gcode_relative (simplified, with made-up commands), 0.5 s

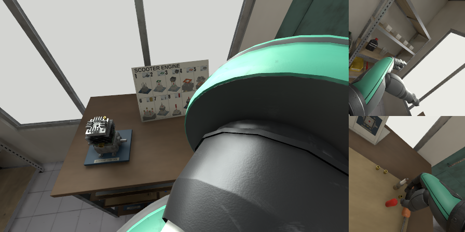R -13 -718 53, 0 -1 -100, 65 -76 1, 11, tips 15 29 125, 15 65 126, 6 44 74, -10 40 66, -22 39 59. L 402 387 520, 63 -77 -9, -78 -61 -14, 96, tips 15 12 123, 21 -106 124, 4 -106 125, -13 -107 122, -28 -104 102. Base. Head -54 48. Camera 47 -64 643, 39 -55 -74, -81 -58 0

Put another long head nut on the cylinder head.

T1 G91 G1 X0.6 Y-1.2 Z-11.4 A0.0 B0.0 C0.8 S10.9
